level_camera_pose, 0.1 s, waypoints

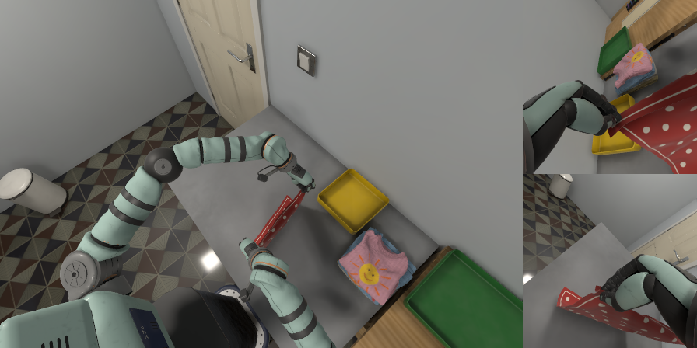R -112 761 139, -1 100 2, -57 -2 82, 0, tips 12 37 103, 15 48 105, 3 46 104. L 57 752 340, 7 100 -4, -90 8 43, 0, tips 12 -43 101, 18 -40 103, 3 -44 105. Base. Camera 983, -10 88 47, 99 11 0
R472690285499600502443498582000t500500500i500500500m500500500 L514688335507600496410508543000t500500500i500500500m500500500 B500500500

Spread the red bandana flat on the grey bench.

R475693282t504520489i501484493m501494497 L517691333506600497410507543000t504485492i498512493m501508496
